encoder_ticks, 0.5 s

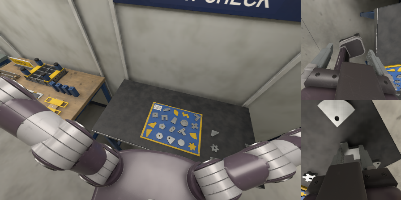R joints 64 71 7 81 0 20 -22, 251 -590 18, 0 -1 -100, -66 -75 1, 44. L joints 68 13 36 113 0 17 -11, 168 460 195, 0 0 -100, 84 -54 0, 94. Torso joints 861. Base. Camera 14 8 879, 59 8 -80, 13 -99 0
2781,2861,2126,2971,2043,2274,1792,44,2825,2194,2462,3339,2043,2243,1926,94,861,0,0,2048

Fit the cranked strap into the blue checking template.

2774,2809,2129,3012,2042,2281,1794,34,2826,2194,2462,3339,2043,2243,1926,94,861,0,0,2048
